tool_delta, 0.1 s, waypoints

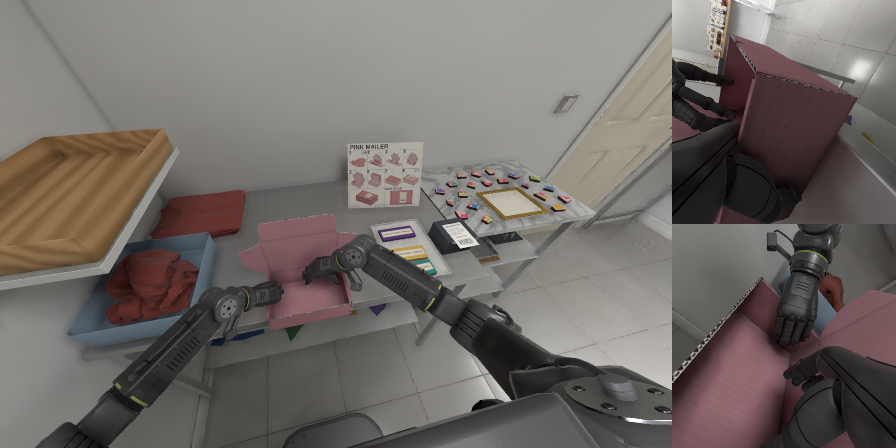R -43 614 363, -3 99 14, -100 -4 2, 81, tips 12 -9 104, 17 87 105, 3 88 105, -11 88 102, -23 86 87. L -203 661 337, -16 85 49, -97 -4 -24, 4, tips 14 -32 103, 16 -48 104, 3 -49 104, -10 -50 101, -23 -49 92. Base. Camera 1521, 0 71 71, 100 0 0

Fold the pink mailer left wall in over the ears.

R493461459499500528489t500507500i500496500m500492500r500492500l500496502 L481505511500498500496t502476487i500512495m500505498r500501500l500502500 B500501500
